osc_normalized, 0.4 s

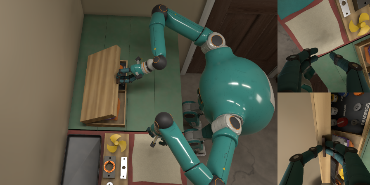R 593 -52 951, 82 7 -56, -56 1 -83, 6, tips 0 -12 143, 12 12 144, -12 12 145. L 403 260 934, 0 1 -100, 86 -51 0, 30, tips 0 24 145, 12 -23 146, -12 -23 147. Base. Camera 539 601 2126, -3 -44 -90, -100 0 4

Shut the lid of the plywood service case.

[-0.066, 0.002, -0.078, 0.008, -0.103, 0.015, 0.95, 0.000, 0.006, 0.004, 0.000, 0.000, 0.000, 0.000, 0.000, 0.000, 0.000, 0.000, 0.000, 0.000, 0.000, 0.000, 0.52, 0.000, 0.000, 0.000, 0.000, 0.000, 0.000, 0.000, 0.000, 0.000, 0.000, 0.000, 0.000]
